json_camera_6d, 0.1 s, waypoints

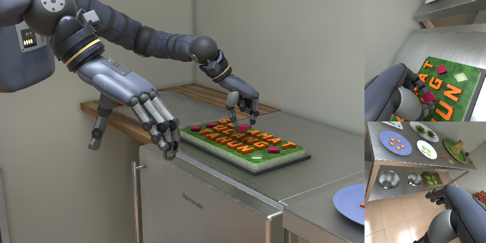R -72 34 759, 2 95 30, 98 5 -20, 96, tips 15 -12 123, 21 106 124, 4 106 125, -13 107 122, -28 104 102. L 161 6 1371, 1 95 31, -100 1 0, 9, tips 15 -30 124, 15 -63 125, 7 -45 63, -10 -43 56, -22 -42 50. Base. Camera 510, -2 -95 -30
{"right": {"position": [-0.072, 0.034, 0.759], "rotation": [0.209, -0.296, 0.932, 0.978, 0.047, -0.204], "gripper": 0.096, "thumb": [0.015, -0.012, 0.123], "index": [0.021, 0.106, 0.124], "middle": [0.004, 0.106, 0.125], "ring": [-0.013, 0.107, 0.122], "little": [-0.028, 0.104, 0.102]}, "left": {"position": [0.161, 0.006, 1.371], "rotation": [0.006, 0.306, -0.952, -1.000, 0.013, -0.002], "gripper": 0.009, "thumb": [0.015, -0.030, 0.124], "index": [0.015, -0.063, 0.125], "middle": [0.007, -0.045, 0.063], "ring": [-0.010, -0.043, 0.056], "little": [-0.022, -0.042, 0.050]}, "base": [0.000, 0.000, 0.000]}

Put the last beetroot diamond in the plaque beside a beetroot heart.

{"right": {"position": [-0.072, 0.035, 0.758], "rotation": [0.209, -0.296, 0.932, 0.978, 0.047, -0.204], "gripper": 0.096, "thumb": [0.015, -0.012, 0.123], "index": [0.021, 0.106, 0.124], "middle": [0.004, 0.106, 0.125], "ring": [-0.013, 0.107, 0.122], "little": [-0.028, 0.104, 0.102]}, "left": {"position": [0.176, 0.026, 1.333], "rotation": [-0.149, 0.299, -0.943, -0.989, -0.027, 0.148], "gripper": 0.000, "thumb": [0.015, -0.038, 0.122], "index": [0.016, -0.055, 0.123], "middle": [0.007, -0.045, 0.063], "ring": [-0.010, -0.042, 0.056], "little": [-0.021, -0.041, 0.051]}, "base": [0.000, 0.000, 0.001]}
